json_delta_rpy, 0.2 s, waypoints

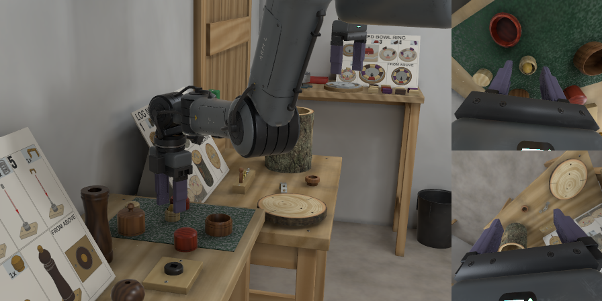R 408 -448 301, 0 0 -100, 0 100 0, 94. L 497 92 40, 0 0 -100, -100 9 0, 52. Base. Camera -390 854 487, 66 -70 -27, -72 -69 1

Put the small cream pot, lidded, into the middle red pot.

{"right": {"position": {"x": 0.5, "y": 0.0, "z": 0.3}}, "left": {"position": {"x": 15.9, "y": 6.0, "z": 22.0}, "rotation": {"roll": 0.0, "pitch": -0.1, "yaw": 0.0}}}
